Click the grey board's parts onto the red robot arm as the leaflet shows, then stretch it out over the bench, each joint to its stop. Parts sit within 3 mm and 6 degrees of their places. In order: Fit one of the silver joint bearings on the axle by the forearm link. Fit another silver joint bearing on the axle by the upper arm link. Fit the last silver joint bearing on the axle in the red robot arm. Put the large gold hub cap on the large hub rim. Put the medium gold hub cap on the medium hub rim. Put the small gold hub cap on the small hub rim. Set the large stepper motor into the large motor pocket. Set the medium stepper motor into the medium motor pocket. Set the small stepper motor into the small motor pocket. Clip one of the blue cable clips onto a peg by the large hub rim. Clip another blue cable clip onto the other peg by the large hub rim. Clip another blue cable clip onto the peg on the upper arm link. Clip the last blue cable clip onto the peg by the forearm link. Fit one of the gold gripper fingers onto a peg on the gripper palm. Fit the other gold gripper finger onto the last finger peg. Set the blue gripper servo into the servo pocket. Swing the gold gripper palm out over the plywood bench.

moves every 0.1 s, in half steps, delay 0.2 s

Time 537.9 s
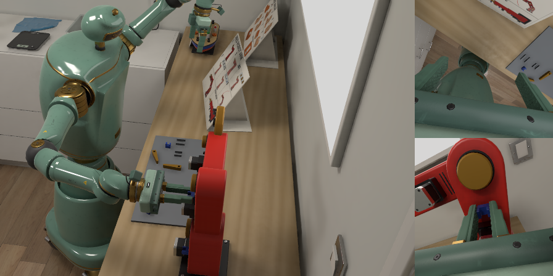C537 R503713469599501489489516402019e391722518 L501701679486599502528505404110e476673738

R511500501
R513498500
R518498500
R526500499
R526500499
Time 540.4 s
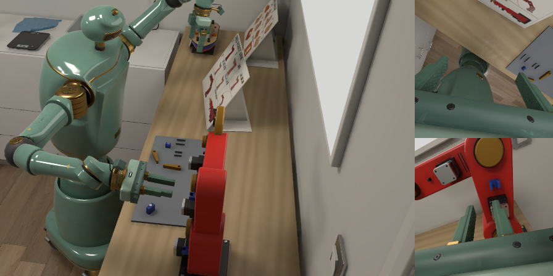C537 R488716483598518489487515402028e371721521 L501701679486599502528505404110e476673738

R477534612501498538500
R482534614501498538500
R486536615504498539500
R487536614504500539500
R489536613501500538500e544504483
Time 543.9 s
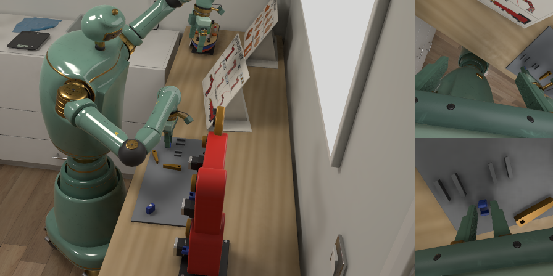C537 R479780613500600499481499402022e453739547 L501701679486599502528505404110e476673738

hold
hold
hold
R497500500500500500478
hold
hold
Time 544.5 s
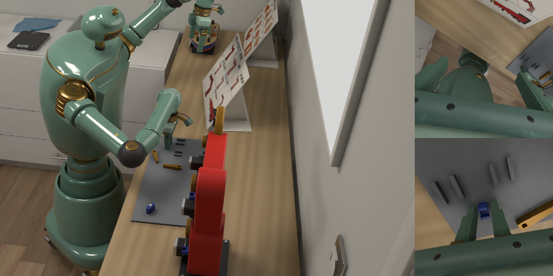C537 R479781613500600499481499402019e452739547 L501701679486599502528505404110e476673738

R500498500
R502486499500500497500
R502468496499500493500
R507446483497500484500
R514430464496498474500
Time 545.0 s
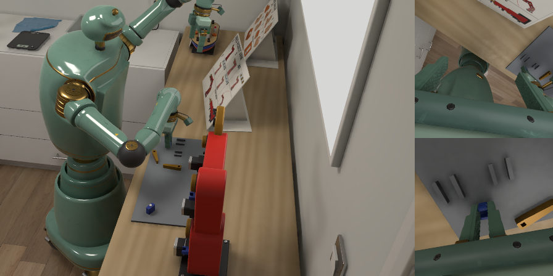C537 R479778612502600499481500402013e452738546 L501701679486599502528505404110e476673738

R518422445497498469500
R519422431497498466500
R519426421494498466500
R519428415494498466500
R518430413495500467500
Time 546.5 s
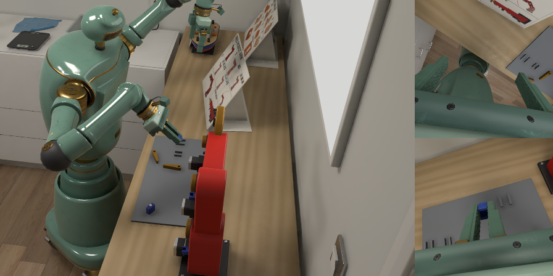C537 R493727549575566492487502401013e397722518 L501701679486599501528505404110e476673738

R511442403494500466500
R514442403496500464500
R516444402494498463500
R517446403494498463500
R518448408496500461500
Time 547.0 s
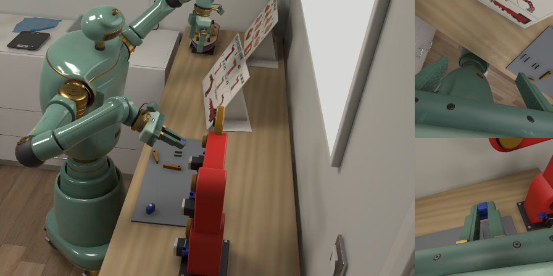C537 R496712523591541490488501401013e381719519 L501701679486599501528505404110e476673738

R522452415496500461500
R526458422494500463500
R530466437495500467500
R532476457498500473500
R526488475498500483500
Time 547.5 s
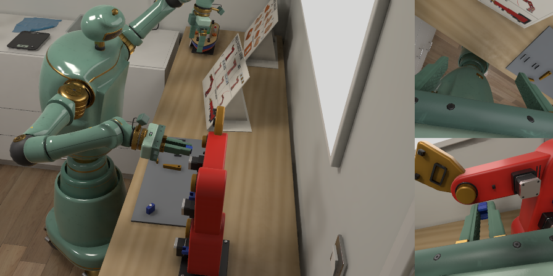C537 R502701502599509489489500401013e380719519 L501701679487599502528505404110e476673738

R513494491
R503498500500500497500
hold
hold
hold
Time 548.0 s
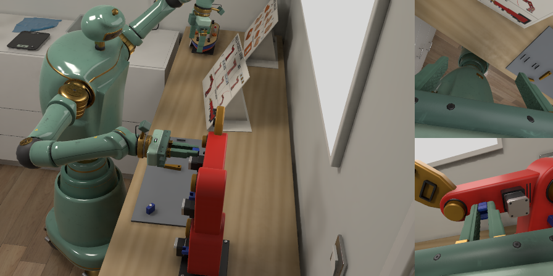C537 R506699498599501489489500401013e383721519 L501701679486599502528505404110e476673738

R507500502
R514500501
R514500501499502498500
R510498499
R506498500500500500500
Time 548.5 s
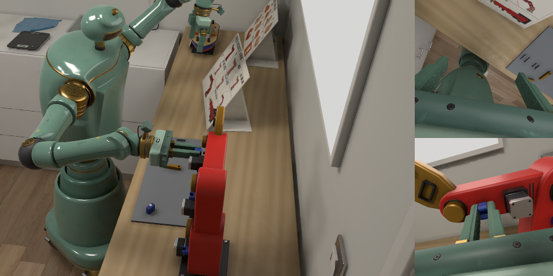C537 R508699499599501489489500401013e386721518 L501701679486599502528505404110e476673738

R504498499
R507500499
R510500499
R510500499
R513500500
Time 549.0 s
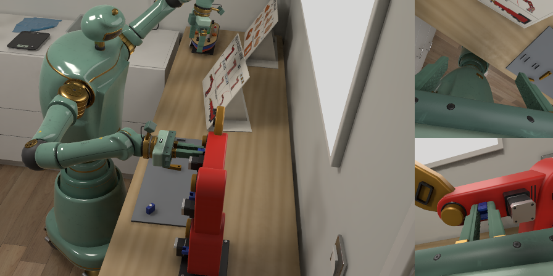C537 R510699498599501489489499401013e388722518 L501701679487599502528505404110e476673738

R520500499
R524500498
R524500498
R521500497
R514500498
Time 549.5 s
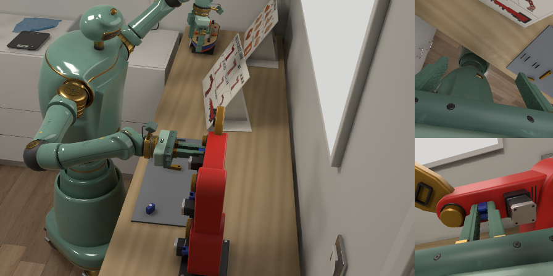C537 R510699498599501489489500401013e389723518 L500701679487599502527505404110e476673738

R506500500
R498500501
R493500504
hold
R494500505
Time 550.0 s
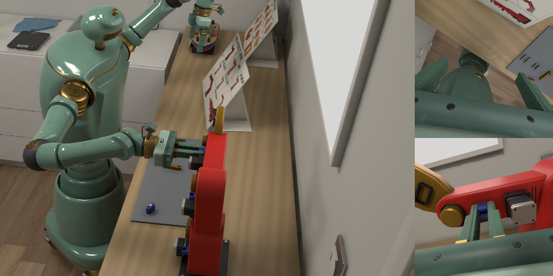C537 R510699498599501489489500401013e388722518 L501701679486599502528505404110e476673738

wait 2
R494500505500500500517
hold
R493500504
hold
R489500502
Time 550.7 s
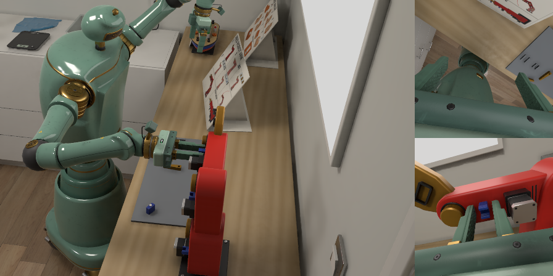C537 R509699499599500488488500401030e387722518 L501701679486599502528505404110e476673738

R467500505
R449504512499498508500
R446512523503498521500
R453524538503500531500
R464536550503500537500
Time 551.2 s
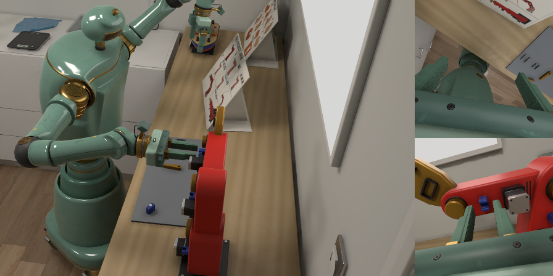C537 R502700500599504489489499401030e378719520 L501701679486599502528505404110e476673738

R473544560504500539500
R478548566504500539500
R482552571504500539500
R485554574504500539500
R487556577504500539500
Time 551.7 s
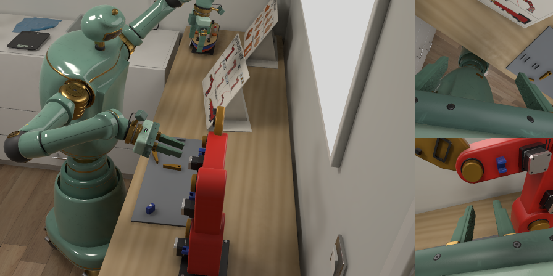C537 R494710514593536489488499401030e376717520 L501701679486599502528505404110e476673738

R490560580504500539500
R494564582504500539500
R497566585504500539500e583524492
R498568586504500539500e591518498
R498568589504500539500e592514503
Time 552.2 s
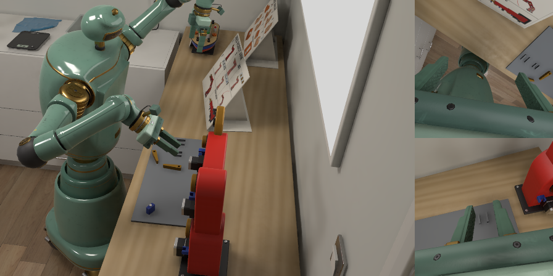C537 R491726535575565491488499401030e390722518 L501701679487599502528505404110e476673738

R498572586506500540500
R499572585506500540500
R500574582504500539500
R501574578504500539500
R500574574506500537500
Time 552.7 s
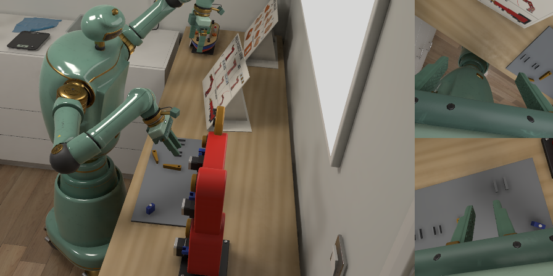C537 R491744557548587494488499401030e414726521 L501701679487599502528505404110e476673738

R501572568506500537500
R498572559506500537500
R501570550504500536500
R499564538503500531500
R497554524502500527500
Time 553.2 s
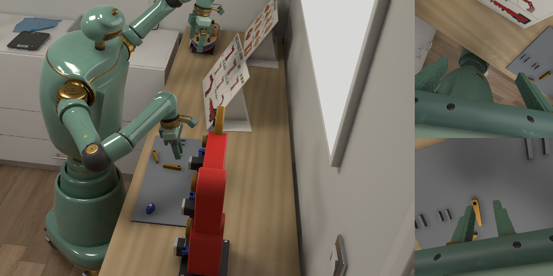C537 R491764575516599498488499401030e433730529 L501701679487599502528505404110e476673738

R496536511502500517500
R498516504501500507500
hold
hold
hold
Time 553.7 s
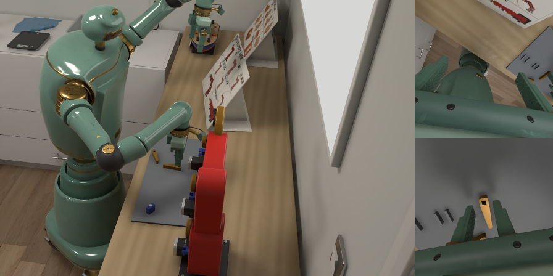C537 R491774579499600499488499401030e438733532 L501701679487599502528505404110e476673738

hold
hold
R499498498
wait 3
R499510498500500500494
R499522498
R500528500502500499500
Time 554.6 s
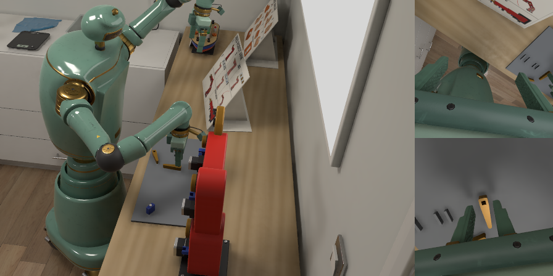C537 R491774579499600499488499401030e438733532 L501701679486599502528505404110e476673738

R500526500
R498520501
R497516500
hold
R500502500
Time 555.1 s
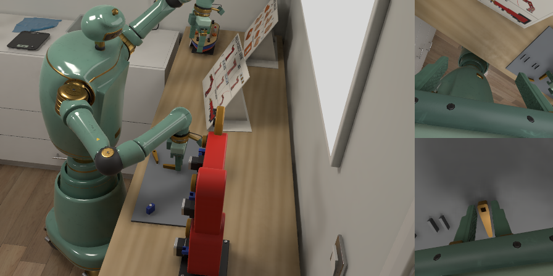C537 R491780579500600499488499401024e437737532 L501701679486599502528505404110e476673738

hold
hold
R498498501500500500476
hold
hold
hold
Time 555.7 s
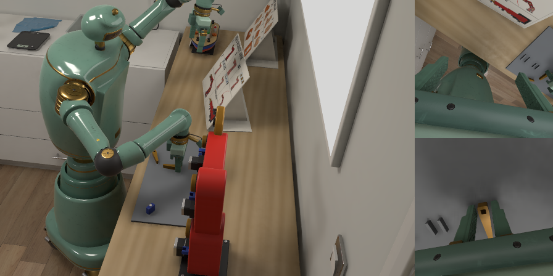C537 R491781579500600499488499401014e437737532 L501701679486599502528505404110e476673738

R499496498500502500500
R499482498500504497500
R502464499499510493500
R503450495498518486500
R502444487500524482500
R503440482502528477500
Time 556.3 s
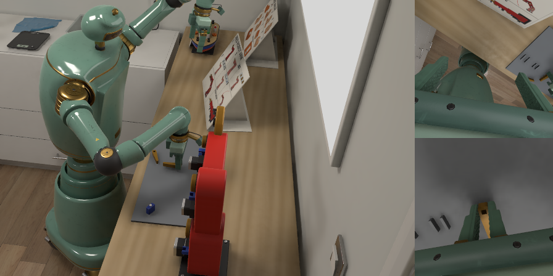C537 R491776579503600499483500401015e436734531 L501701679486599502528505404110e476673738

R505438475502530477500
R506440474502532477500
R508442472504532478500
R508444469506532476500
R508444467507530478500
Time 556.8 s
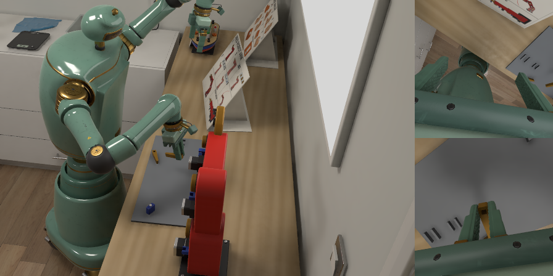C537 R493761573523597497458507409015e430730527 L501701679486599502528505404110e476673738

R508444467509530477500
R508446469510530478500
R508446469510530478500e482502492
R509446468512530477500
R509448468513530478500
